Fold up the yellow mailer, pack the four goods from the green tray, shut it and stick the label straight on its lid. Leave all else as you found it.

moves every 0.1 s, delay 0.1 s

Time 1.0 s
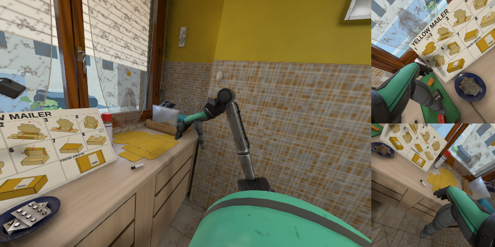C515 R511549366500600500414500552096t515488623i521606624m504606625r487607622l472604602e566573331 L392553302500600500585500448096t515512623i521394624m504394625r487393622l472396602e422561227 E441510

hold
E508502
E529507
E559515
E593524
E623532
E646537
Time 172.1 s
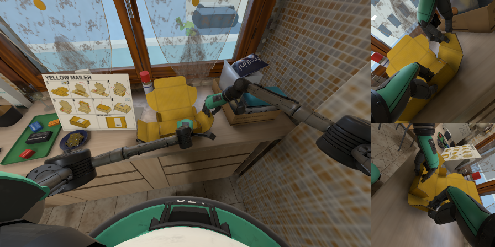C551 R533620365500598521400499502000t515538624i525549625m506553625r490540558l479540553e595560284 L505636344501598518494518402005t516455622i522423629m506447625r490457556l478459551e422587281 E503550

R516500494500507499500 L510500501500507500500
R514499492500508500500r499501499l500501499 L509500501500508500500
R514499491500509500500 L509500501500508500500
R515499491500509500500 L509500501500508500500
R512500493500507500500r500502499l500501499 L507500501500507500500
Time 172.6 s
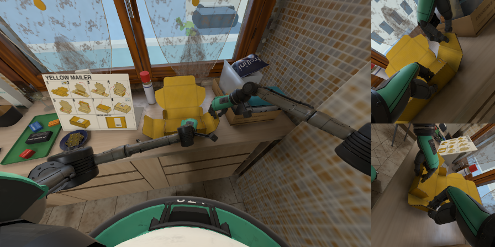C551 R541620361503598520401500516000t515538624i525549625m506553625r490541556l478541552e603560277 L511636344503598517480518404005t516455622i522423629m506447625r490457556l478459551e423586283 E503550

hold
hold
hold
hold
R500499500
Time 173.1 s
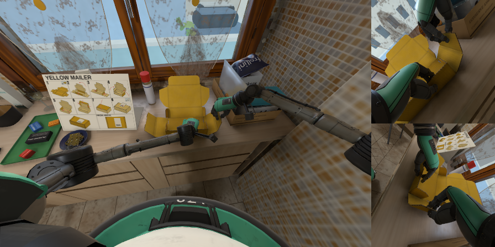C551 R543620360503598520402500519000t515538624i525549625m506553625r490543556l478542551e604559276 L511636344504598517477518404005t516455622i522423629m506447625r490457556l478459551e423586283 E503550

L500499500
R500498500t504520492i496490495e503500501 Le499504503
Re504503501 L500499500e498508504
Re505509501 Le498513505
Re505511500 L500498500e498514505
Re505513501 Le498516505
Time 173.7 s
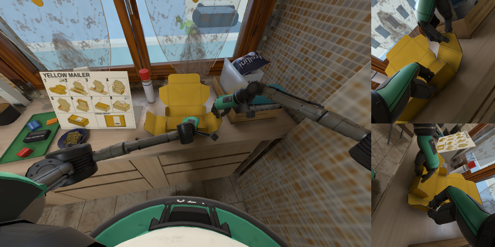C551 R543615360503598521402500518000t515538624i524549625m506553625r490543556l478542551e606557276 L511631344504598517477518404005t516455622i522423629m506447625r490457556l478459551e422585285 E503550

Re505513501 Le498517506
Re505514502 Le498518506
Re504514502 L499499500e499518507
R500498501500501500500e504513502 Le499516506
R500499501e503511502 Le500514506
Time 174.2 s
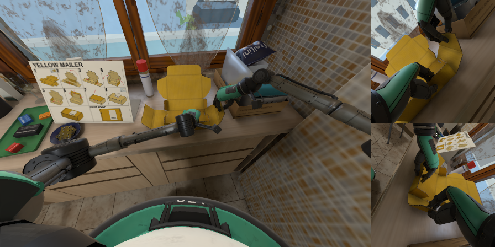C552 R543604358504598521402500519000t515538624i524549625m506553625r490543556l478542551e608553275 L511620342504598517477518404005t516455622i522423629m506447625r490457556l478459551e421583286 E503550

Re502508502 L500500500e500511504
Le500508503
hold
hold
hold
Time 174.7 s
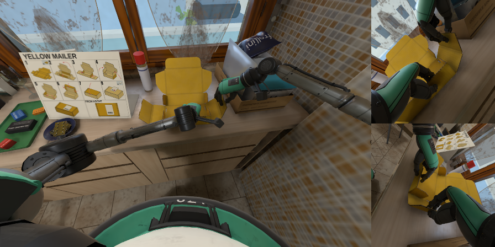C553 R543598357504598521402500519000t515538624i524549625m506553625r490543556l478542551e609550274 L511614341504598517477518404005t516455622i522423629m506447625r490457556l478459551e421581286 E503550

hold
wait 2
Lt499483492m498522486
L500499499t500495498m499507497
L500497499t500501500i500499500m500499500
L500494500t500501500i500498500m500499500
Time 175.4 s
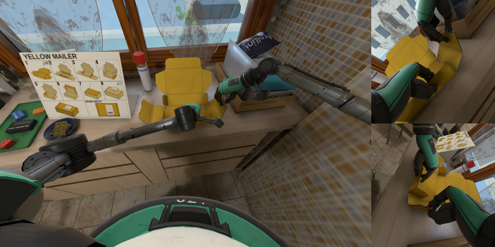C553 R543599357504598521402500519000t515538624i524549625m506553625r490543556l478542551e609551274 L511614341504598517477518404007t516457623i522423629m506446626r490457556l478459551e421581286 E503550

L500485500t500501500i500497500m500498499
L499475500t500501500i500499500m500499499
L498468502499503500500t500503500i500498500m500498499r500500501l500500501
Rt505520492i496489495 L495469505497507500500i500499500
L489476511494512501500t500503499i500500499r500501501l500501501
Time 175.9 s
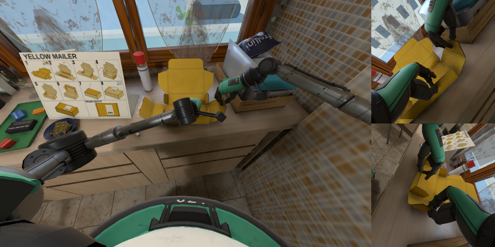C553 R543599357504598520402500519000t515538624i524549625m506553625r490543556l478542551e609551274 L511604341504599516475517405013t516460623i522420629m506443625r490457556l478459551e420577289 E503550

L483483517493516501500t499510501i501492498m500494500r500502504l501502503
L478490521492517501500t499514501i501488497m500488500r500501504l500500503
L476494522492517501500t499513502i501487498r500501504l500500504
L476497523492517500500i501493498m500492500l500500502
L476498523493517500500r500500502l500500502
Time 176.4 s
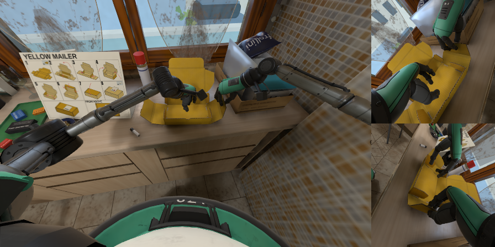C553 R543599357504598521402500519000t516538624i525549625m506553625r490543556l478542551e609551274 L501597350505600502450504414039t515474624i523408627m506431625r490459561l478459556e412569291 E503550

L477499523493517500500t500502500i500501499r500500502l500500502
L477499523493517501500i500502500r500500502
L477498523492517501500i500503500r500500502
L477498523492517501500i500504500r500500502l501500501
L477499523493517501500i500504499
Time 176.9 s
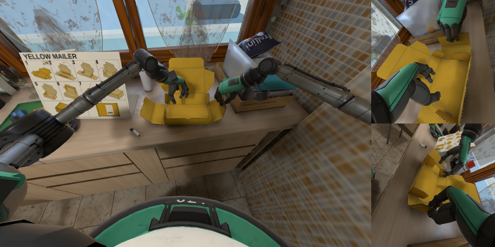C553 R543599357504598521402500519000t516538624i525549625m506553625r490543556l478542551e609551274 L490597361502599487426493433042t515477624i524410626m506429625r490459564l478460558e412563294 E503550

L477499523493517500500i500504499r500500502
L477499523493517501500i500504500r500501501l500501501
L478499523493517501500i500504500
L479499521493516501500i500504500
L480499520494515501500i500505500
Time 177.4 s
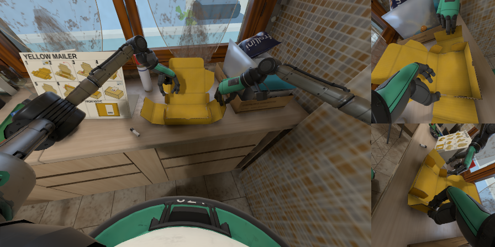C553 R543599357504598521402500519000t516538624i525549625m506553625r490543556l478542551e609551274 L478596372496597475410485459039t515477624i524416625m506429625r490460566l478461559e425555303 E503550

L485509511496511501500i500505500
L491523501i500505500
L495526495i500504500
L497515496i500504500
Ri495488495m499492496 L499503499500500500500i500504500
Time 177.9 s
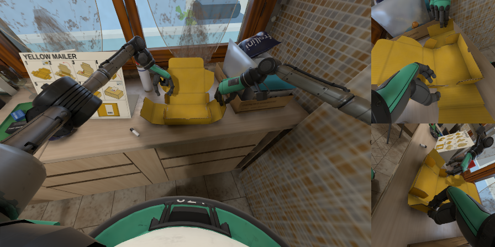C553 R543599357504598520402500519000t516538624i525549625m506553625r490543556l478542551e609551274 L473603375492595471406483471035t515477624i524423625m506429625r490460566l478461559e431553305 E503550

Li500505500
Li500505500
L501501500
L503507502501502500500
L504512503501503500500
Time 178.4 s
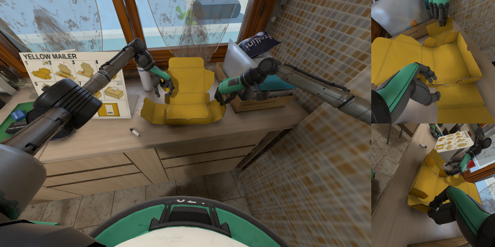C553 R543599357504598520402500519000t515538624i523549625m505553625r490543556l478542551e609551274 L473604375492595471406483471032t515477624i524430625m506429625r490460566l478461559e432553305 E503550

L503512502
L501510499
hold
L499502499
hold
